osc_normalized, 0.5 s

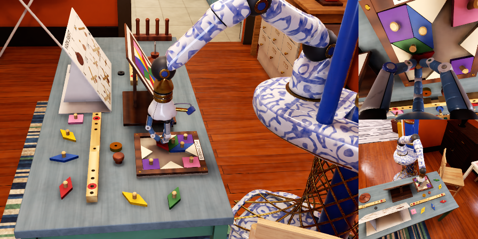R 345 430 40, 0 -1 -100, -5 100 -1, 8, tips 0 -12 145, 10 6 145, -10 6 145. Base. Camera -387 1296 834, 51 -67 -54, -78 -63 4

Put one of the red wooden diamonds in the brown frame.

[-0.004, -0.007, -0.032, 0.000, 0.000, 0.000, 1.00, 0.000, 0.000, 0.000, 0.000, 0.000, 0.000, 0.000, 0.000, 0.000, 0.000, 0.000, 0.000]
